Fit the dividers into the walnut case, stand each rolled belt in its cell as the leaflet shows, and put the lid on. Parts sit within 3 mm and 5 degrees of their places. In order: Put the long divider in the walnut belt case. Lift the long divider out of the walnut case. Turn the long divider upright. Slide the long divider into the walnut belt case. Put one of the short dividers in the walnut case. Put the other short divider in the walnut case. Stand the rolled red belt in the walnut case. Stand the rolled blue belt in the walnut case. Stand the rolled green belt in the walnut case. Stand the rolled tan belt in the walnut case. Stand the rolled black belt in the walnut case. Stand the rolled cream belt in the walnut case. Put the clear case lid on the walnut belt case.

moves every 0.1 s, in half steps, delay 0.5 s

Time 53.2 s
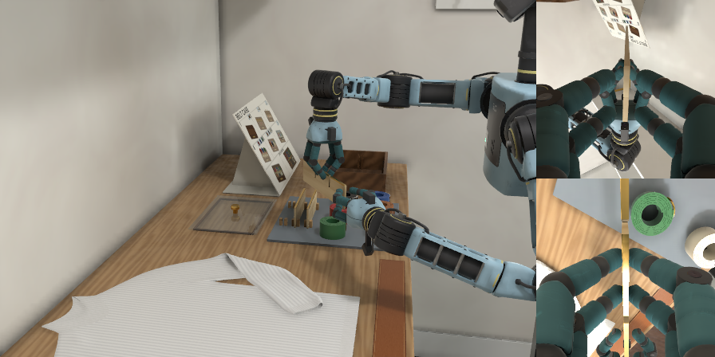C518 R536611606499600499595501532000t519493630i519507631m481507630r481493631e590569660 L547618572469500595405500469016t519516631i519484631m481484631r481516631e635631494

R505498507 L502498498t500502500i500497500m500498500r500502500
R518500542500504500500 L508498483500500504500
R530502583500510500500 L513496465497500510500t500505500i500495500m500495500r500505500
R545506623500514500500 L516490453494502526500
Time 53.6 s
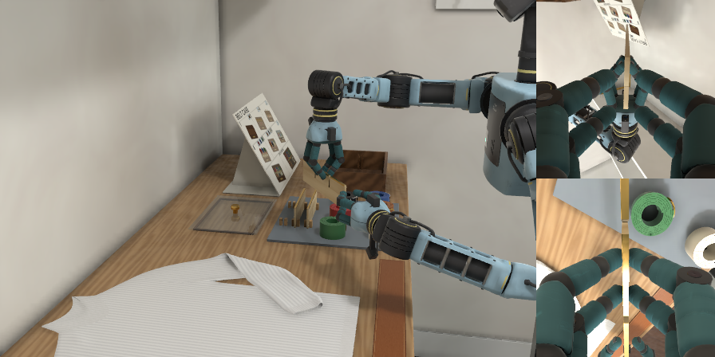C518 R536611606499600499595501532000t519493630i519507631m481507630r481493631e590569660 L548617568469500595405500469016t519516631i519484631m481484631r481516631e637631493

R554506650500516500500 L517482451488506543500t500505500i500496500m500495500r500505500
R559506662502518498500 L514476453482508561500t500503500i500497500
R561506666502520498500 L512472457479508570500t500503500i500496500m500496500r500504500
R561506666502520498500 L510472463479510576500t500502500
R561508666500520498500 L507470467479510576500t500503500i500497500m500497500r500503500
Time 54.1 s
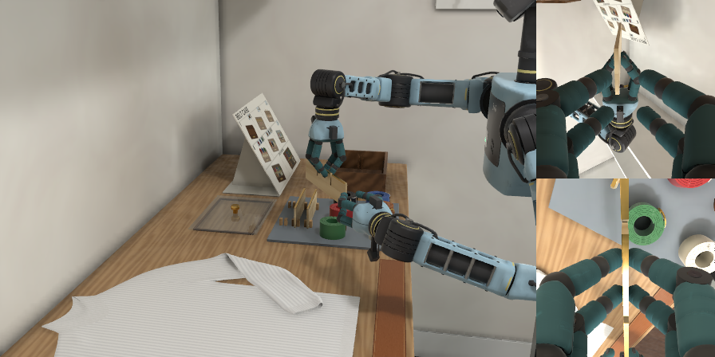C518 R538611613499600499596501529000t519493630i519507631m481507630r481493631e592569665 L549617565469500595405497469022t519519631i519481631m481481631r481519631e639630493

R561508666500520498500 L507470471479510576500
R560506668502520498500 L505470472479508578500t500503500i500497500m500497500r500503500
R560506668502520498500 L505470472479508578500e480504502
R561506666502520498500 L507470473479510576500t500503500i500496500m500497500r500503500e480504502
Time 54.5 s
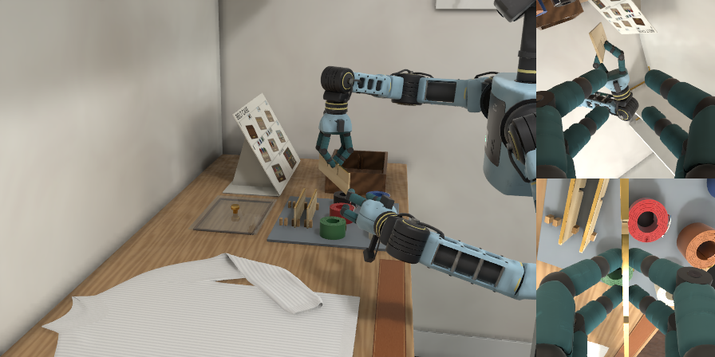C518 R547612639498600500598502519000t519493630i519507631m481507630r481493631e605571684 L552614557473500596410464475031t519523631i519477631m481476631r481523631e640629491

R559506664502518498500 L507470473479510576500e478504500
R557508660502518498500 L505470472479510576500t500503500i500497500m500497500r500503500e478500498
R556508654502518498500 L505472472479508576500e478500498
R554510650502518500500 L505470472477508576500t500503500i500497500m500496500r500504500
